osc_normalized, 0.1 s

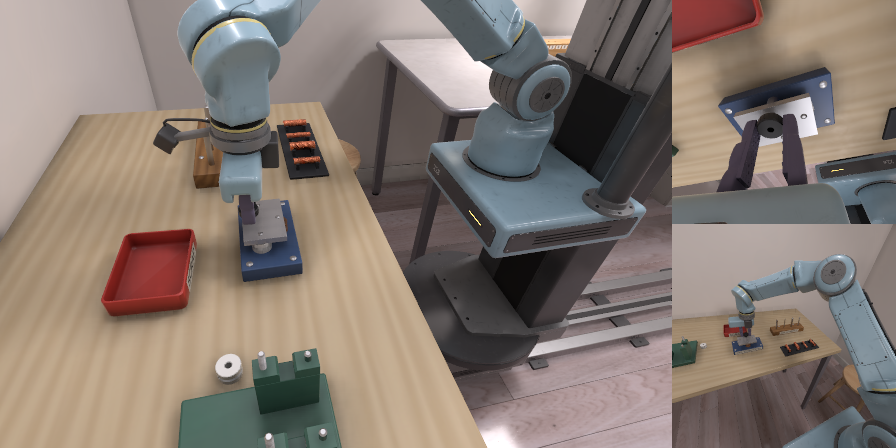R 615 214 70, 1 -1 -100, -9 -100 1, 25. Base. Camera 609 643 384, -20 -74 -64, -97 23 4

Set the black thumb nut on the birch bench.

[0.008, 0.003, 0.001, -0.001, 0.010, 0.146, 0.57, 0.000, 0.000, 0.000]
